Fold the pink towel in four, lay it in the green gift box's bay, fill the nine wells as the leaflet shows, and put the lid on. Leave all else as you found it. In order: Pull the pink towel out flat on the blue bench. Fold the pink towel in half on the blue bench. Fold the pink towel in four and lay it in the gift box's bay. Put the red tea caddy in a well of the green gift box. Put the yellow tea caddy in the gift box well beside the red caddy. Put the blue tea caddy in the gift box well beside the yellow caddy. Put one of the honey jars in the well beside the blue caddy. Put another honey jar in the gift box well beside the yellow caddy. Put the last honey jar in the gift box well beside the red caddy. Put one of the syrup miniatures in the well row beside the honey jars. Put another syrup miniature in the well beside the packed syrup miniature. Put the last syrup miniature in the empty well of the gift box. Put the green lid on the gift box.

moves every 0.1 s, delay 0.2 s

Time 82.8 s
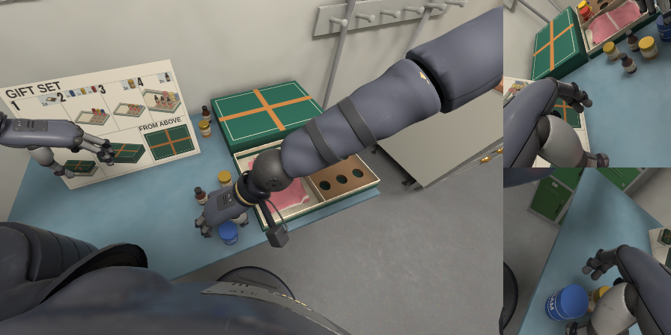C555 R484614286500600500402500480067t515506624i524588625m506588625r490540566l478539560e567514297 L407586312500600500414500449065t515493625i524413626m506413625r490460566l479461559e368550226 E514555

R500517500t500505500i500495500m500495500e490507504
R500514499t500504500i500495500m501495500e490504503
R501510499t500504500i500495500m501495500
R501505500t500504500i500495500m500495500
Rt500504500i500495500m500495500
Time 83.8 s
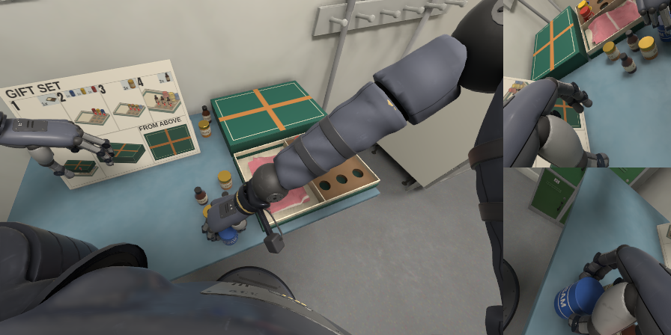C555 R484623285500600500402500480044t515515625i524573626m506574626r490540566l478539560e561517299 L407586312500600500414500449065t515493625i524413626m506413625r490460566l479461559e368550226 E514555

Rt502523495i499492498m499490497
Rt502522496i499491498m499490497r500500497l501501497
R500498500t502522496i499489498m500488497r500500497l501500497
R500487500r500500497e520508501
R500475499r500500497l500500498e535513501
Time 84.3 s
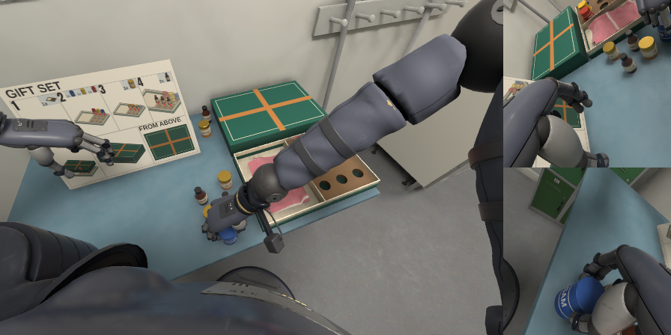C555 R484623285500600500402500480041t515518624i524573625m506574625r490540563l479540557e562517299 L407586312500600500414500449065t515493625i524413626m506413625r490460566l479461559e368550226 E514555

R501465500t501515498i499493499m500491498r500500497l500500498e536509497
R502460501t501518496i499492498m500490497l500500498e529500493
R505458505500501500500t501520496i499491498m499489497r500501497l500501498e528494490
R510460510500503500500t501523495i498490498m499488497e530493488
R520470520500506500500l500501499e535498486
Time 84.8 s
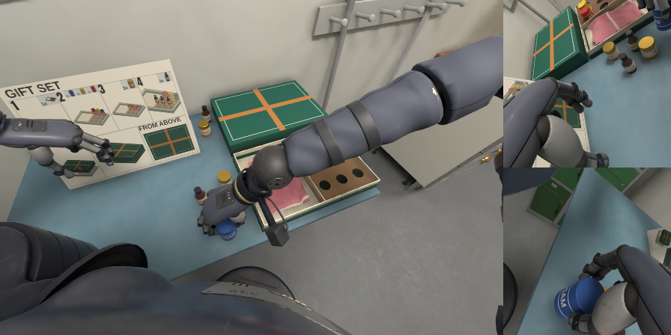C555 R485604286500600500402500481041t515517624i524572625m506574625r490540558l479540553e579519297 L407586312500600500414500449065t515493625i524413626m506413625r490460566l479461559e368550226 E514555

R530481529499508500500r500501499l500501499e538504485
R535490534499509500500i499490498
R537497536500510500500
R537500537500511500500r499502499l500501499
R536500537500511500500e526509485
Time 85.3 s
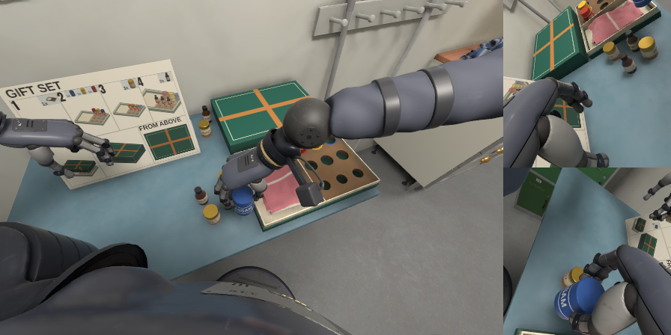C555 R501595302499600500400499496041t515517624i524572625m506574626r490541557l478541551e598522289 L407586312500600500414500449065t515493625i524413626m506413625r490460566l479461559e368550226 E514555

R536500537500510500500e521507486
R537500537501510499500
R537500536500510499500
R537500536500510500500
R537500537501510500500e511507491
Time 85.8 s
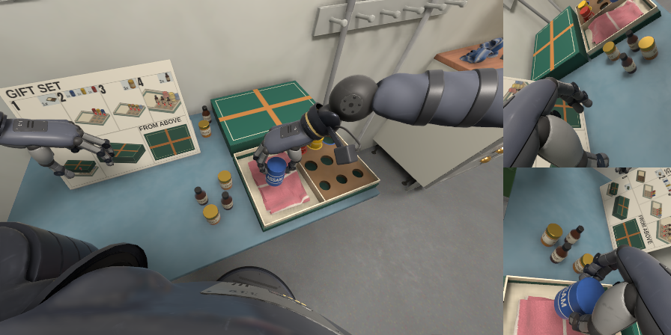C555 R521595322500600500401500516041t515517624i524572625m506574626r490543556l478542551e611528281 L407586312500600500414500449065t515493625i524413626m506413625r490460566l479461559e368550226 E514555

R536499537501511499500e508504493
R536499537500511499500e505504496
R536500536500510500500e504506498
R537500536500510500500e502507500
R537500536500510500500e500507502
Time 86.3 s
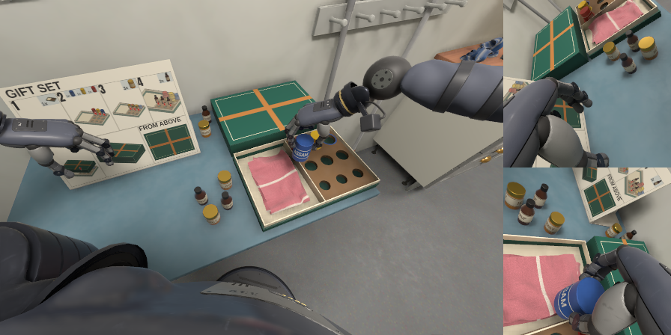C555 R540595341500600500406500533041t515517624i524572625m506574626r490543556l478542551e616532278 L407586312500600500414500449065t515493625i524413626m506413625r490460566l479461559e368550226 E514555

R537499537501510499500e498507504
R536499537501511499500e496506506
R535501536500510500500e493507509
R535503535500510500500e491508511
R531511531501509500500e491512512
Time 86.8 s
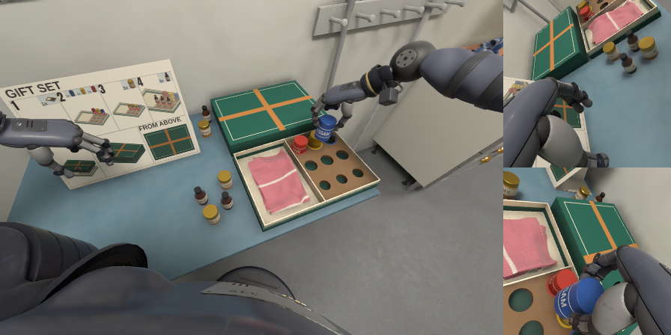C555 R562595363499600500415500553041t515517624i524572625m506574626r490543556l478542551e614536281 L407586312500600500414500449065t515493625i524413626m506413625r490460566l479461559e368550226 E514555

R525520524501507499500t500522495m501488496
R515527515500504499500
R508529508500502500500
R503527503501501500500
R501522500
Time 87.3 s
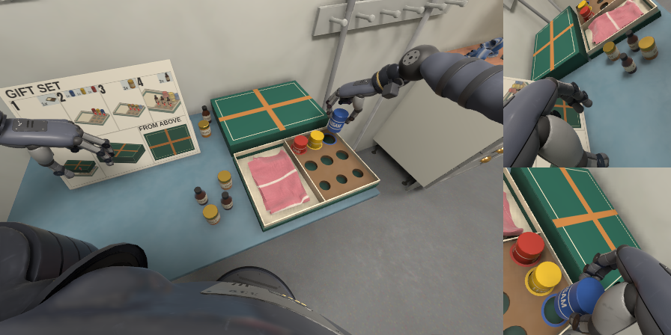C555 R573605374500600499421500561041t514517624i524572625m507574625r490543556l478542551e609545286 L407586312500600500414500449065t515493625i524413626m506413625r490460566l479461559e368550226 E514555

R500512499
hold
hold
R500499500
hold
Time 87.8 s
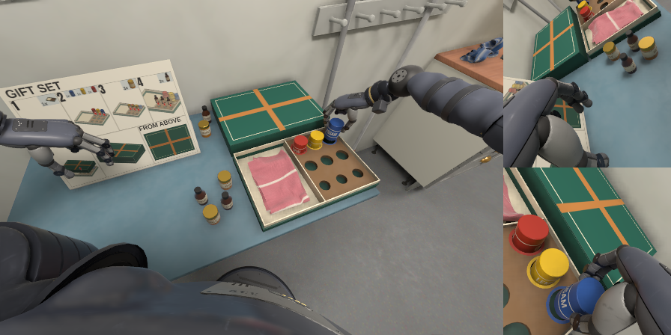C555 R574612375500600500421500562041t514517624i524572625m507574625r490543556l478542551e610549286 L407586312500600500414500449065t515493625i524413626m506413625r490460566l479461559e368550226 E514555

R500501500
R499505500t502522495
R499508500
R499509500e498501502
R500510500 Le500503500
R500512500
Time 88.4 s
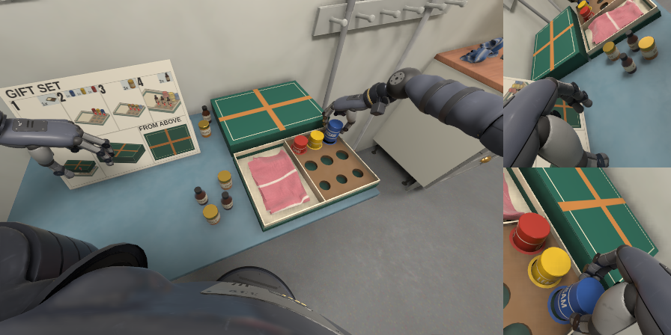C555 R573615375500600500422500562041t514517624i524572625m507574625r490543556l478542551e609550287 L407586312500600500414500449065t515493625i524413626m506413625r490460566l479461559e368549226 E514555

R500513499
R500511500
R500509500
hold
R500501500t503522496
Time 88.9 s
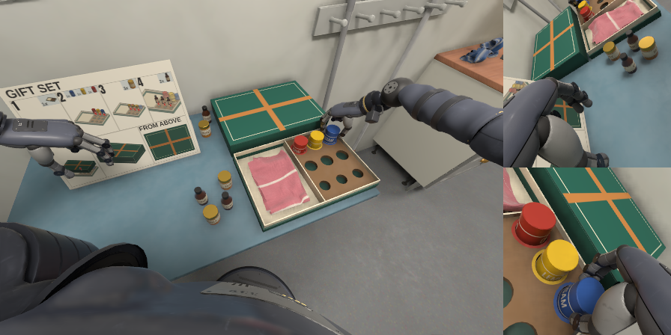C555 R573622375500600500422500562041t514517624i524572625m507574625r490543556l478542551e608554287 L407586312500600500414500449065t515493625i524413626m506413625r490460566l479461559e368551226 E514555

hold
hold
R500499500t501512498i499495499m500494498
R500498500t499500500i500499500m500500501
R500497500t499499500i500502500m500502500
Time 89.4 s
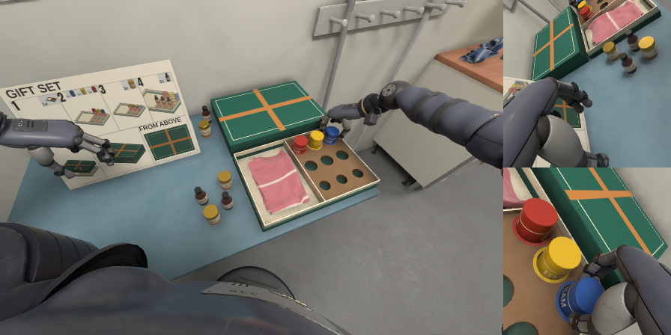C555 R573622375500600500421500562041t516517624i524572625m507574625r490543556l478542551e608554287 L407586312500600500414500449065t515493625i524413626m506413625r490460566l479461559e368551226 E514555

R500495500t499498500i500503500m500503500
R500485499t500497500i500504500m500504500
R497475498t500493500i500508500m500508500r500499502l500499501e504483498
R484474492i500509500m500508500r501497503l501497503e504477497
R470479485r500498506l500499504
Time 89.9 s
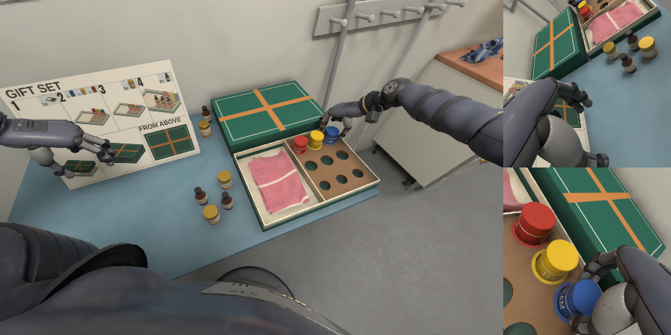C555 R573617375500600501421499562049t515514625i524576625m507578626r490543556l478542551e609550287 L407586312500600500414500449065t515493625i524413626m506413625r490460566l479461559e368550226 E514555

R459488480t500499500r500499504l501498504
R454495478l501499506
R452500476r500500502e494482503
R452500476r500500502e489479506
R452500476r500500502e485476507
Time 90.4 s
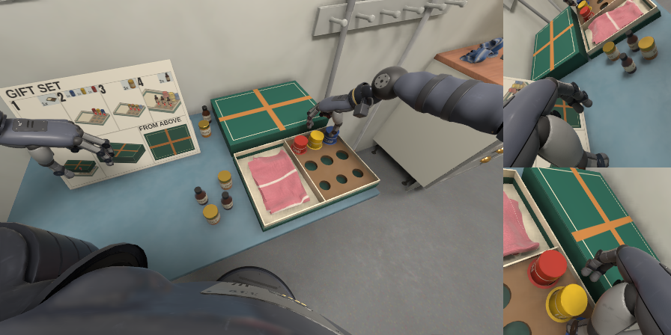C555 R554610365500600501422500562061t515509625i524584625m507585626r490540562l479539557e610539285 L407586312500600500414500449065t515493625i524413626m506413625r490460566l479461559e368551227 E514555

R452500476r500500502
R452500477r500500502
R452500477r500500502
R452500476
R452500476e466480511
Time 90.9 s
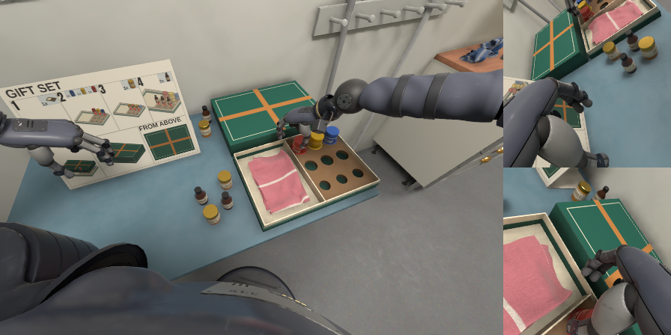C555 R527610352500600501421500562061t515509625i524584625m507585626r490540565l479539559e597525291 L407586312500600500414500449065t515493625i524413626m506413625r490460566l479461559e368551227 E514555

R452500476e473494511
R452500476e479508512
R452500477e483520514
R453499478e481521514
R454499478
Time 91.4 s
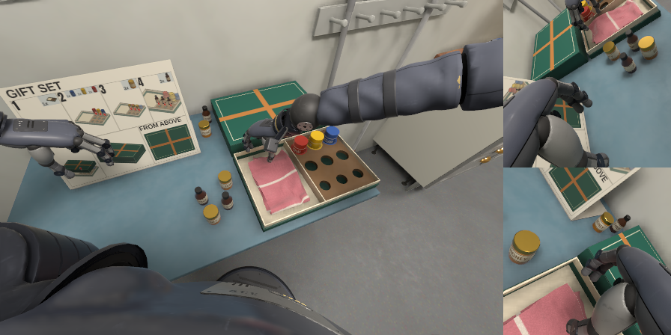C555 R498610338500600500421500562061t515509625i524584625m507585626r490540566l479539559e583524297 L407586312500600500414500449065t515493625i524413626m506413625r490460566l479461559e368551227 E514555

R456500479
R468506485
R483511492
R495508497
R500503499
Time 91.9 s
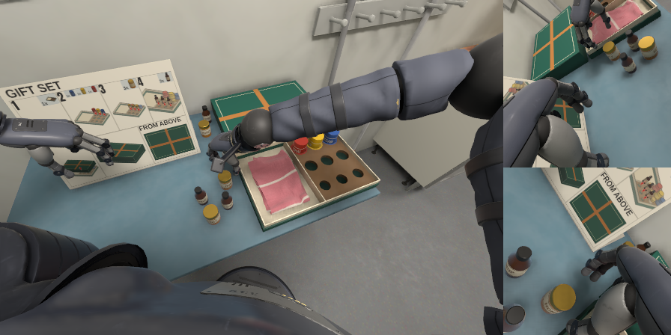C555 R479612329500600500422500562061t515509625i524584625m507585626r490540566l479539559e571530303 L407586312500600500414500449065t515493625i524413626m506413625r490460566l479461559e368551227 E514555

hold
hold
R501509500t500503500i499496500m500496500
R501518500t500504500i499495500m500495500
R501522500t500504500i500495500m500495500
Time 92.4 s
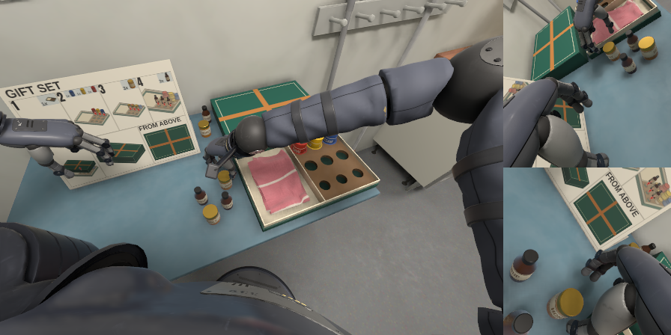C555 R478613328500600501421499562061t515509625i524584625m507585626r490540566l479539559e570532303 L407586312500600500414500449065t515493625i524413626m506413625r490460566l479461559e368551227 E514555

R501521500t500504500i500495500m500494500
R501516500t500504500i500495500m500494500
R500511500t500504500i500495500m500494500
R500506500t500504500i500495500m500494500
Rt500504500i500495500m500494500
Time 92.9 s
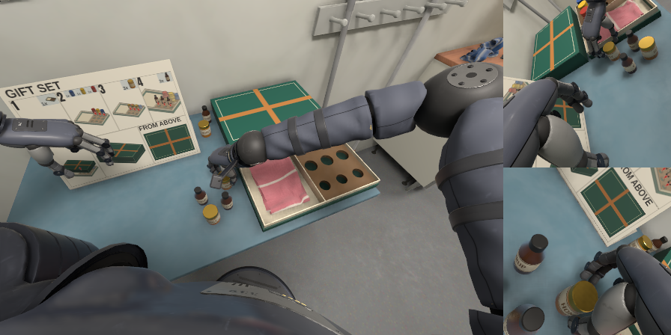C555 R478624328500600500421500562046t515515625i524576625m507576626r490540566l479539559e569540304 L407586312500600500414500449065t515493625i524413626m506413625r490460566l479461559e368551226 E514555

Rt500505500i500495500m500494500
Rt500501500i500495500m500499500
Ri500495500
Rt500509498i500497499m499495498
Rt501518496i499494498m499490497r500500497l500500498
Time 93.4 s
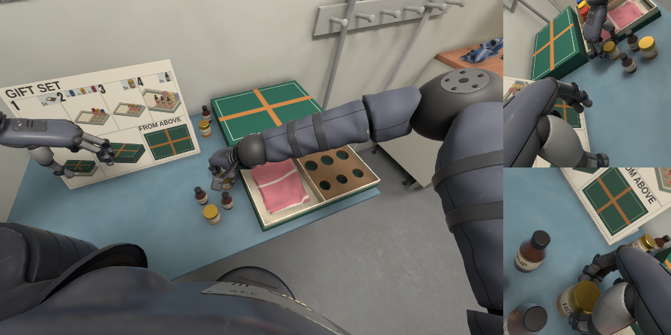C555 R478625328500600500421499562038t515517625i524570626m507571626r490540566l479539559e569540305 L407586312500600500414500449065t515493625i524413626m506413625r490460566l479461559e368551227 E514555

Rt502518496l501500497
R500498499t502516497r500500497
R500487500i499493498r500500497l501501497
R501475500t501515497
R506466501r500500497l500500498
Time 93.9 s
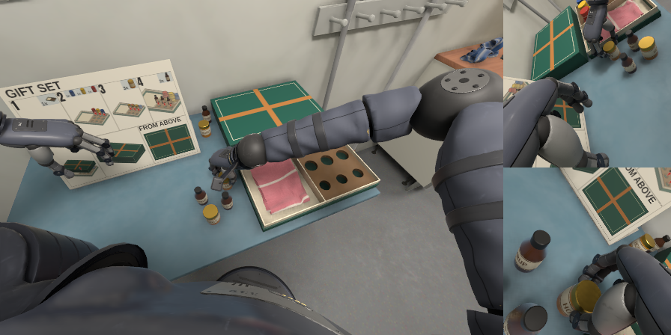C555 R478624328500600500421500562035t516519624i524570625m506570626r490540563l479539557e570539304 L407586312500600500414500449065t515493625i524413626m506413625r490460566l479461559e368551226 E514555

R515463504t500517497m500491497r500500497l500500498
R529472507t500519496i499492498m500490496l500500498
R542486511t501521495i499491498m500489496r500501498l500501498
R549495513t501522495i499490498r500501498e537493485
R551498513l500501499e537494483
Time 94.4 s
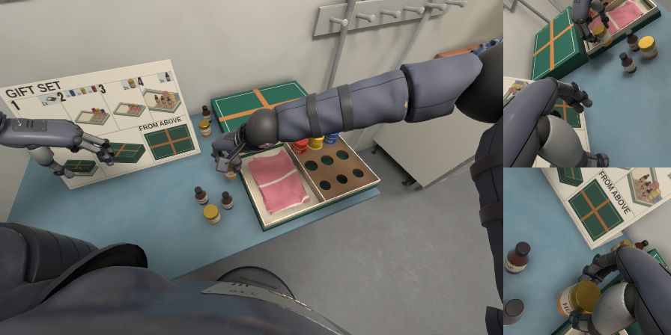C555 R488608331500600501421499562035t515519624i524569625m506569626r490540558l479540553e582528299 L407586312500600500414500449065t515493625i524413626m506413625r490460566l479461559e368551227 E514555

R551499513r499501499l500501499e536498482
R550500513e535502481
R550500513e534505480
R550500513r500502499l500501499e533508479
R551500513e531512479
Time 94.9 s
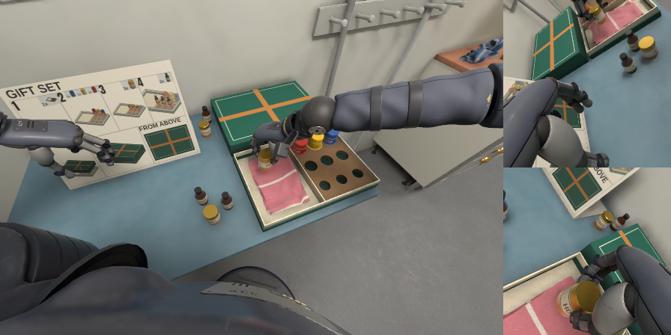C555 R518608339499600501422499562035t515519624i524569625m506569626r490542557l478541551e602527289 L407586312500600500414500449065t515493625i524413626m506413625r490460566l479461559e368551226 E514555

R551500513e529515479
R550499513
R550500512
R550500513
R550500513e515513484
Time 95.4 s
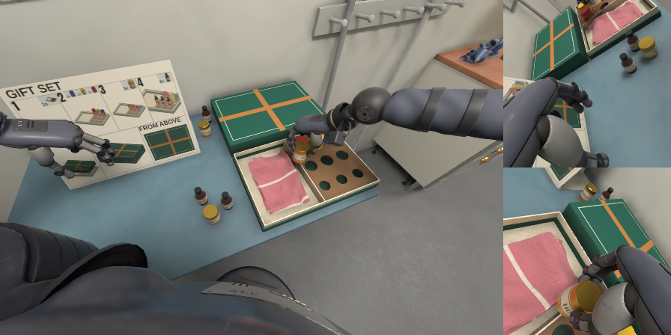C555 R543608345499600500422499562035t515519624i524569625m506569626r490543556l478542551e618536277 L407586312500600500414500449065t515493625i524413626m506413625r490460566l479461559e368551226 E514555

R550499513e512510486
R550499513
R548503513
R544507511
R528513507
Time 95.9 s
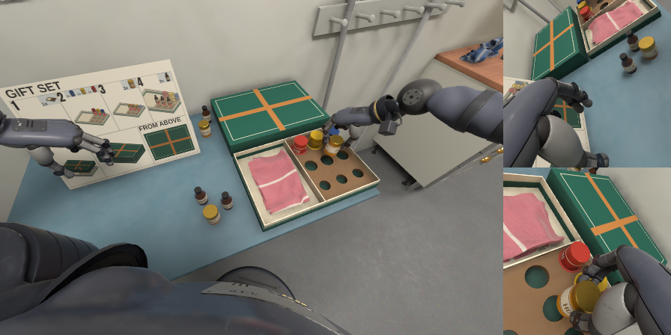C555 R574608353499600500422499562035t515519624i524569625m506569626r490543556l478542551e624544269 L407586312500600500414500449065t515493625i524413626m506413625r490460566l479461559e368551227 E514555

R511517503
R501511501
hold
hold
hold
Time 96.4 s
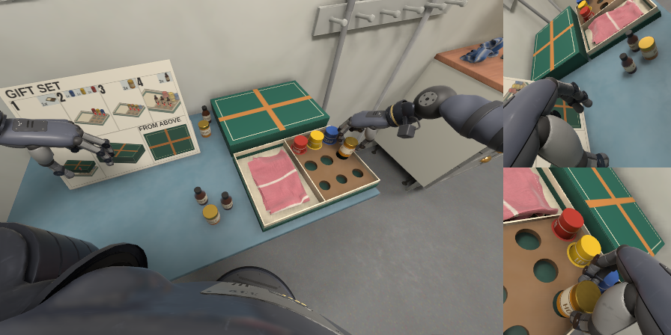C555 R581614355499600500421499562035t515519624i524569625m506569626r490543556l478542551e625548269 L407586312500600500414500449065t515493625i524413626m506413625r490460566l479461559e368551226 E514555

R499504500e499498501
R499507501501500501500
R499508501
R500509500
R500511499
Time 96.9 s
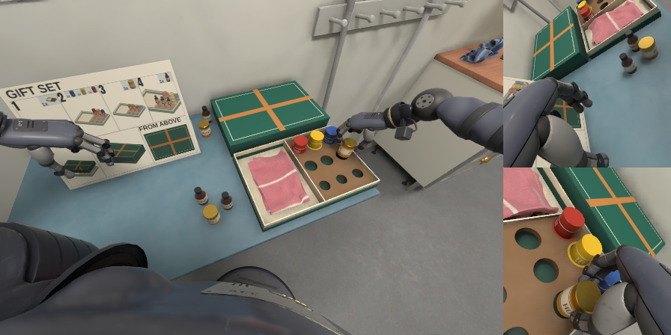C555 R581617356499600501421498562035t515519624i524569625m506569626r490543556l478542551e625549269 L407586312500600500414500449065t515493625i524413626m506413625r490460566l479461559e368551226 E514555

R500512499
R500512500
R499511500
R499507500
R500502500
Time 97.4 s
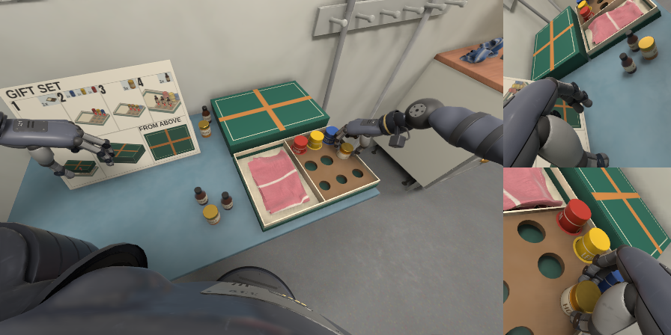C555 R581623356499600501421498562035t515519624i524569625m506569626r490543556l478542551e624553270 L407586312500600500414500449065t515493625i524413626m506413625r490460566l479461559e368551226 E514555

hold
hold
Rt502517497i499493498m500491497
R500498500t501506499i500498499m500497499
R500497500t500499500i500501500m500501500
R500495500t500498500i500502500m500502500
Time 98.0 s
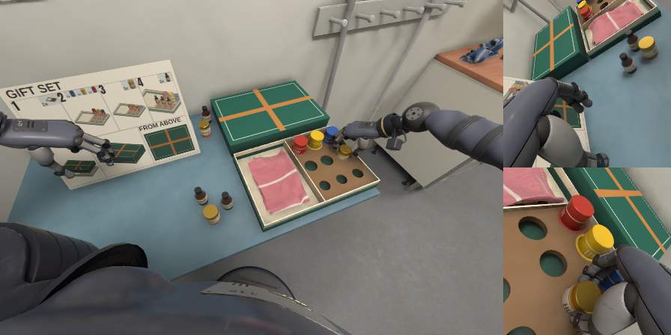C555 R581624356499600501421498562035t515519624i524569625m507569626r490543556l478542551e624553270 L407586312500600500414500449065t515493625i524413626m506413625r490460566l479461559e368551226 E514555

R500485499t500497500i500503500m500503500
R498475498t500496500i500504500m500504500e502485497 Le500500501
R488472493500499500500t500490500i500513501m500513500r500498503l500498503e502481497
R476474487500497500500t500493500i500512500r500499503l500499503
R465484482500495500500r500498507l501498506
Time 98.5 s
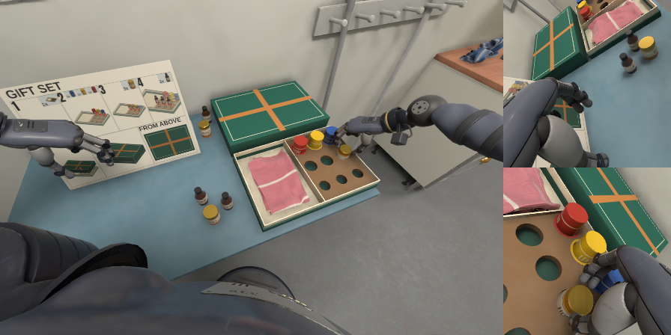C555 R578615355499600502421498561049t515513624i524576625m507576626r490543556l478542551e625548269 L407587312500600500414500449065t515493625i524413626m506413625r490460566l479461559e368551227 E514555

R457494479500494500500r500499504l501499503
R454500476499493500500l501498504e495490506
R454500476500494500500r500500502l501499503
R454500477500494500500
R453500476500493500500r500500502
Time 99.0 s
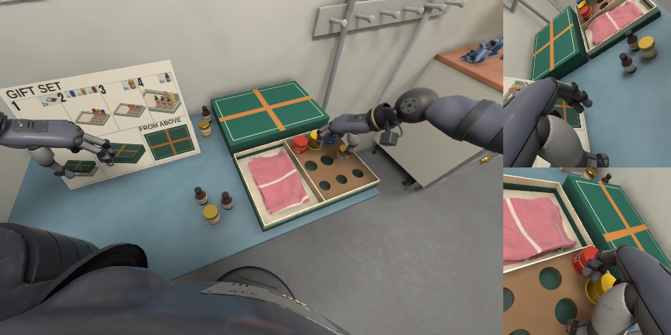C555 R558610344499600501415498553061t515508624i524585625m507585626r490541562l479539557e624541270 L407586312500600500414500449065t515493625i524413626m506413625r490460566l479461559e368551227 E514555

R454500476500493500500r500500502l500500501e486490516
R455500477499494500500e483487518
R454500477499494500500e480488520
R453500476500494500500r500499501e478487520
R454500476500494500500e475488521
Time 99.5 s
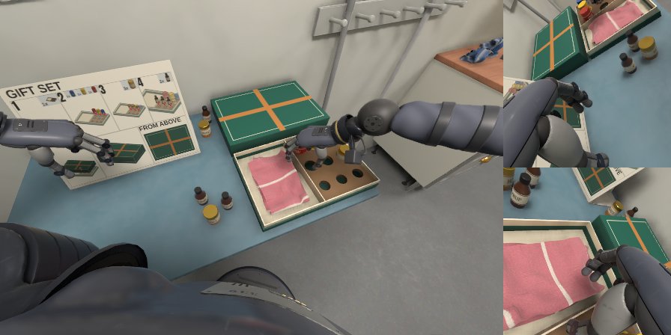C555 R530610330499600501409499542061t515508624i524585625m507585626r490541565l479539559e615535279 L407586312500600500414500449065t515493625i524413626m506413625r490460566l479461559e368551227 E514555

R455500476500494500500e471490522
R454500476500494500500e469491522
R454500477500493500500e465492522
R454499477500493501500e465493520
R454499476500494501500
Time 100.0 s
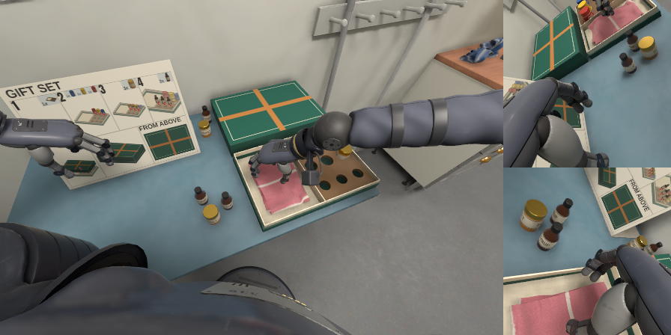C555 R505610317500600501405500530061t515508624i524585625m507585626r490540566l479539559e598529291 L407586312500600500414500449065t515493625i524413626m506413625r490460566l479461559e368551227 E514555

R454500476500494500500
R455500476499494500500
R456500477500494500500
R459501479500494500500e461502511
R471506485500496500500e472506508
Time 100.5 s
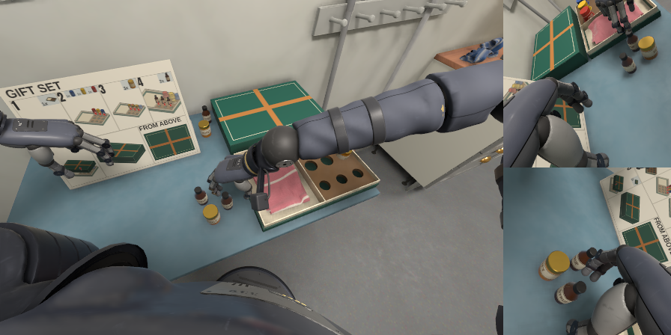C555 R482610305500600500402500520061t515508624i524585625m507585626r490540566l479539559e577530301 L407586312500600500414500449065t515493625i524413626m506413625r490460566l479461559e368551227 E514555

R484509492500498501500e487515506
R494507497e498515504
Re499505501
hold
hold
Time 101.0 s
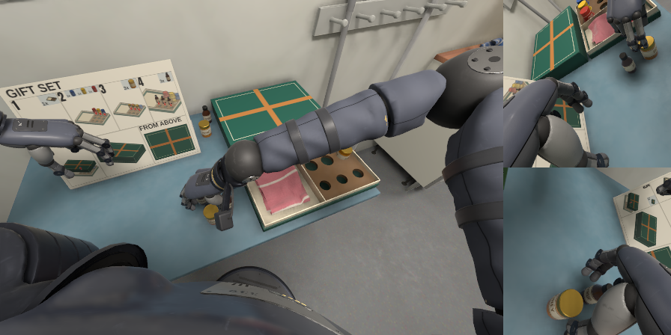C555 R471613299500600500401500515061t515508624i524585625m507585626r490540566l479539559e569534304 L407586312500600500414500449065t515493625i524413626m506413625r490460566l479461559e368551227 E514555

R501509500t500505500i500495500m500495499
R502518500e503523503
R501521500t500505500i500494500m500495500e505533504
R501520501t500504500i500495500m500495500
R501517500t500504500i500495500m500495500
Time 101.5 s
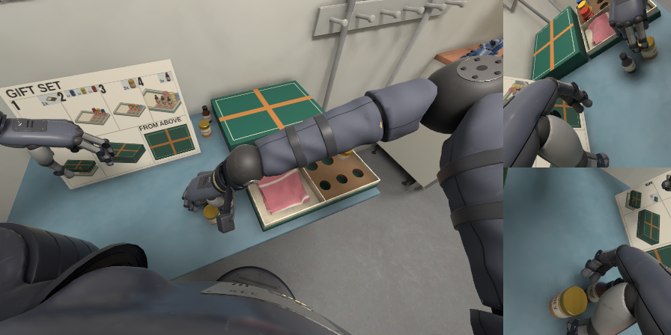C555 R471618299500600500401500515053t515512624i524580625m507580625r490540566l479539559e570542305 L407586312500600500414500449065t515493625i524413626m506413625r490460566l479461559e368551227 E514555

R500512499t500504500i500495500m500495500
R499506500t500504500i500495500m500495500
R500502500t500504500i500496500m500495500
Rt500504500i500496500m500495500
Rt500504500i500496500m499500500
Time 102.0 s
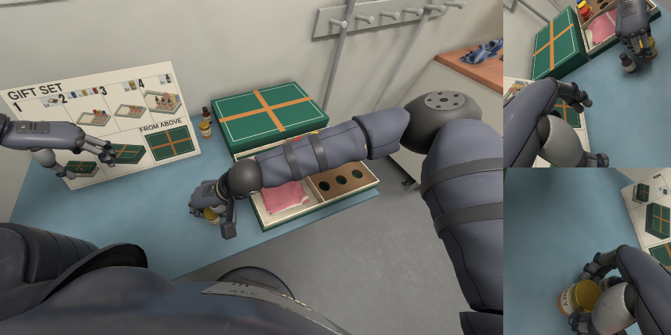C555 R471626299500600500401500515039t515518624i524572625m507572625r490540566l479539559e570549305 L407587312500600500414500449065t515493625i524413626m506413625r490460566l479461559e368551226 E514555

Rt500499500i500496500m500501500
Rt500508499i499498500m500496499r500500499
Rt501516497i499494499m500492498r500500497l500501498
Rt501517497l501500497
R500497500i499494498r500500497l501501497
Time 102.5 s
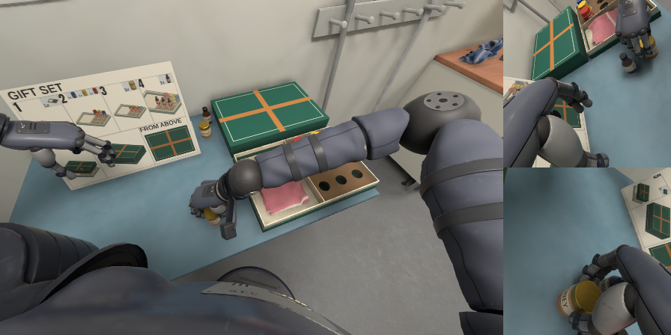C555 R471626299500600500401500515036t515520624i524570626m506571625r490540565l479539559e570549305 L407587312500600500414500449065t515493625i524413626m506413625r490460566l479461559e368551226 E514555

R500487500t501517497i499492498m500491498r500500497l501501497
R500474500i499491498r500500497
R500464500t502517496m500490497r500500497l500500498
R502458500t502520496i498490498r500500497l500500498
R508457504t502522494m499489496l500500498
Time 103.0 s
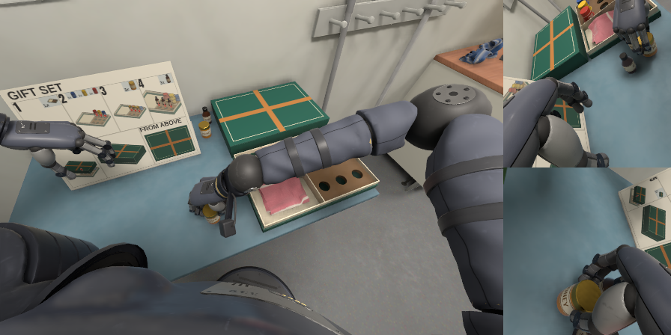C555 R471616299500600500401500515035t515520625i524570625m506571626r490540560l479540555e571541304 L407587312500600500414500449065t515493625i524413626m506413625r490460566l479461559e368551226 E514555

R516460508i498489497r500501498l500501498e520472490
R529470515r500501498l500501498
R539482520
R545492523
R547498525r499501499l500501499
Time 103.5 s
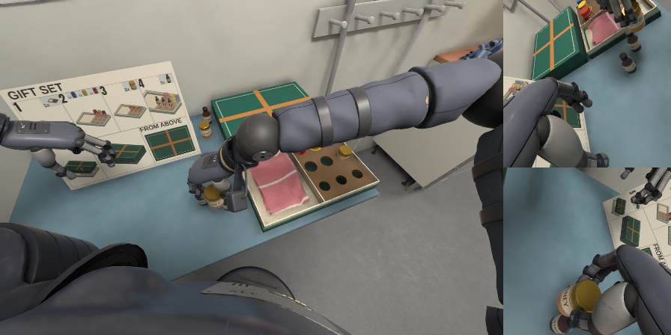C555 R481599304500600500401500515034t515521624i523570625m506570625r490541557l478541552e585531299 L407587312500600500414500449065t515493625i524413626m506413625r490460566l479461559e368551226 E514555

R547500525
R546500525e534512481
R547500525r500502499e531511480
R547500524e528511480
R547500525
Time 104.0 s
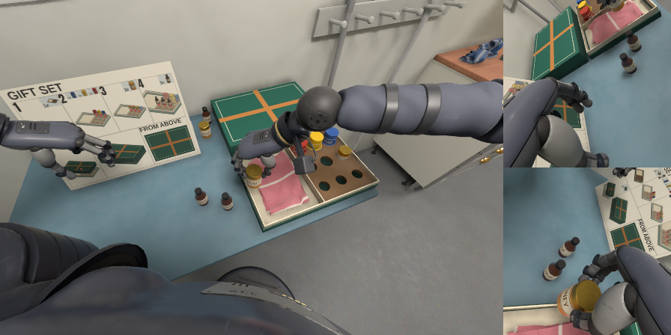C555 R506598318499600500401499515034t515521624i523570625m506570625r490542556l478542551e606538288 L407587312500600500414500449065t515493625i524413626m506413625r490460566l479461559e368551226 E514555

R547500525
R547500525
R547499525
R547499525e511505488
R547500525e508503491
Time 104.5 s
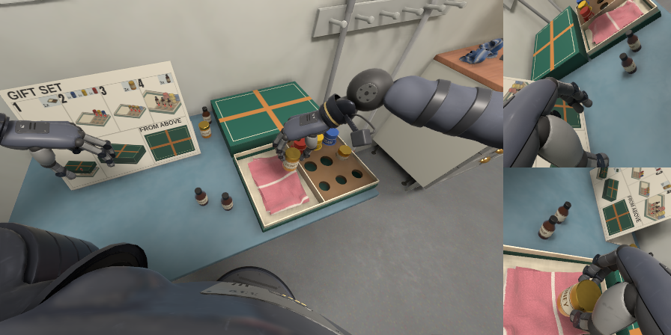C555 R535598333499600500401499515034t515521624i523570625m506570625r490543555l478542551e617545279 L407587312500600500414500449065t515493625i524413626m506413625r490460566l479461559e368551226 E514555

R546500525e504504496
R545502524e502505498
R540510521
R532519517
R521527511
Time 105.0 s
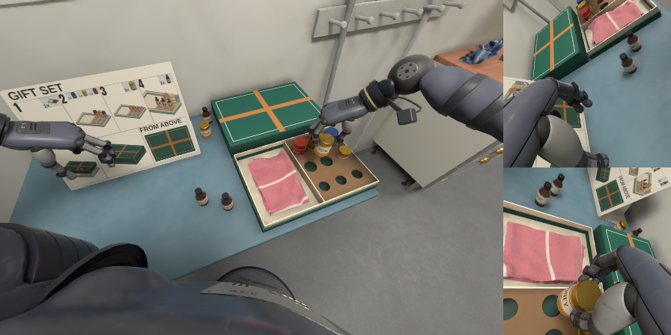C555 R558598345499600500401499515034t515521624i523570625m506570625r490543555l478542551e620548276 L407587312500600500414500449065t515493625i524413626m506413625r490460566l479461559e368551226 E514555

R511530505
R504527502
R500522501e498508501
R499512500e499503500
Re500499500
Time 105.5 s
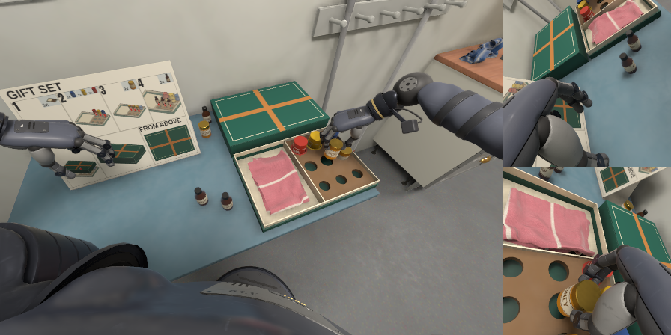C555 R566614350499600500401499515034t515521624i523570625m506570625r490543555l478542551e619556277 L407587312500600500414500449065t515493625i524413626m506413625r490460566l479461559e368551226 E514555

R500500499
hold
hold
hold
R500503500
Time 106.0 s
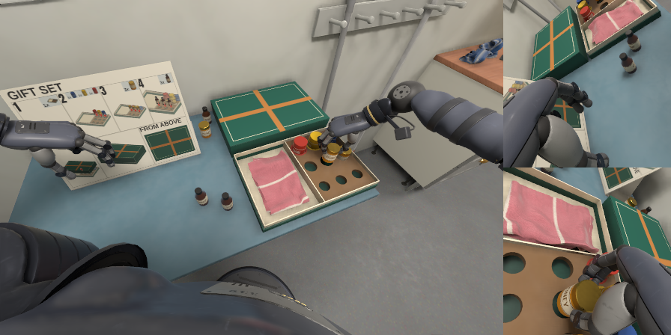C555 R566615349500600500401500515034t515521624i523570625m506570625r490543555l478542551e619556277 L407587312500600500414500449065t515493625i524413626m506413625r490460566l479461559e368551226 E514555

R500507500501500500500t501522494
R500509500
R500509500
R500510500
R500511500
R500512500
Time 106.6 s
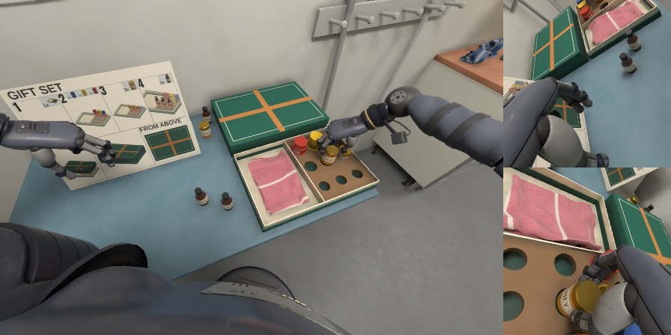C555 R566620350500600501401499515034t514521624i523569625m506570625r490543555l478542551e618558277 L407587312500600500414500449065t515493625i524413626m506413625r490460566l479461559e368551226 E514555

R500512500
R500507500
hold
hold
Rt501517496i499492498m500491497
